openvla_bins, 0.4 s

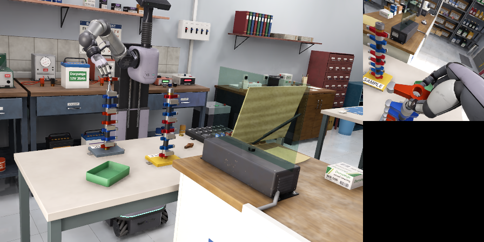R -324 -195 1483, 30 86 42, 43 27 -86, 14, tips 13 20 104, 12 56 105, 6 38 53, -8 36 47. Base. Camera 586, 10 -96 -26

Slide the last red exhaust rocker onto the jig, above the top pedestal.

128 133 129 128 128 128 2 128 128 128 128 128 128 128 128 128 128 128 128 128 128 128
